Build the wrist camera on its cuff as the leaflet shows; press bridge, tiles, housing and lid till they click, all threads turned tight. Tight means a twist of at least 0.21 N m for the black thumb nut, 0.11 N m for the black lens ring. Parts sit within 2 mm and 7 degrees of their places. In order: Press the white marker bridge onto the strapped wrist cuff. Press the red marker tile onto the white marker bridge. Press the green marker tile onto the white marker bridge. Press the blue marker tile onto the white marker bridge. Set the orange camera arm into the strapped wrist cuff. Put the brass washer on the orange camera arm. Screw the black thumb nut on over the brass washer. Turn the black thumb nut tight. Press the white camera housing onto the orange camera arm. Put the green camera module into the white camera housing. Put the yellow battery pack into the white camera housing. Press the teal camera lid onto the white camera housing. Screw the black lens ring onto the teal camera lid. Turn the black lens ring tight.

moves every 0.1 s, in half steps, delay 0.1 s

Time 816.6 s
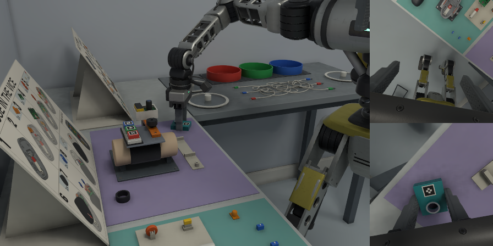C524 R499611498500600500478500402045e541524548 L574517361500600500433500574110e644475346

R500498500500498500490e503506503
R498486499500496500490e507506505
R497472497500492500500e509502503
R495458490500474500500e506502502
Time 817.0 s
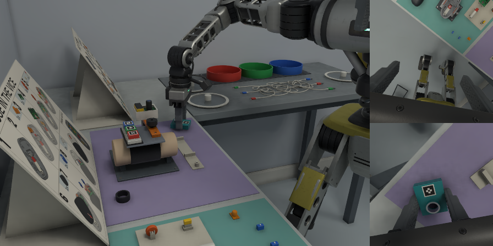C524 R499608498500600500480500402045e542525548 L574516361500600500433500574110e644475346

R489450483500452500500
R485442477500432500500
R483440472501420498500
R481444470501416498500
